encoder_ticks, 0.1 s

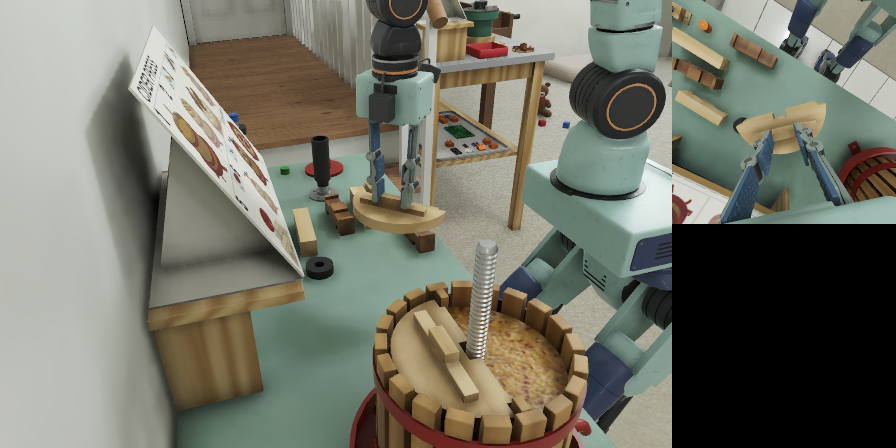R joints 15 5 13 122 -2 53 -45, 397 -15 957, 1 -1 -100, -70 71 -2, 36. Torso joints 288. Base. Camera 649 666 1317, -19 -84 -50, -97 25 -5
2215,2102,2201,3437,2021,2647,1541,36,288,0,0,2048

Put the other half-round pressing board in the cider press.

2184,2088,2245,3395,2032,2704,1352,0,288,0,0,2048
